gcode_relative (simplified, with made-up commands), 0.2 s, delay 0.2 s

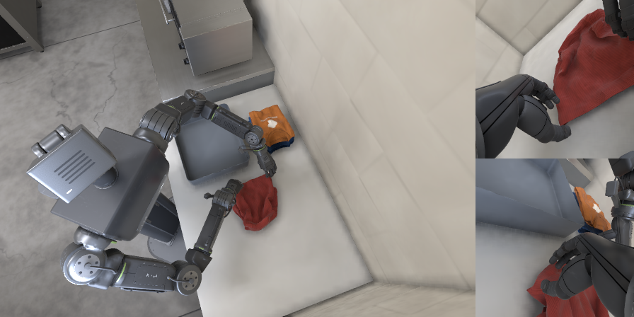R 292 208 57, 1 -3 -100, -2 100 -3, 28, tips 13 21 104, 18 61 105, 3 61 105, -10 61 102, -23 62 91. L 400 350 46, 7 -6 -100, -78 61 -9, 37, tips 13 -14 105, 18 -64 105, 4 -64 105, -10 -65 102, -23 -66 92. Base. Camera 490 -78 1208, -18 35 -92, 93 35 -5

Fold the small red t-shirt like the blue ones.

T1 G91 G1 X-1.3 Y-6.5 Z-6.7 A0.8 B-0.2 C-6.7 S29.2
T1 M100 (thumb) 0.1 -7.5 0.9
T1 M100 (index) 0.0 3.0 0.2
T2 G91 G1 X-0.3 Y0.3 Z-6.1 A0.0 B0.0 C0.4 S37.8
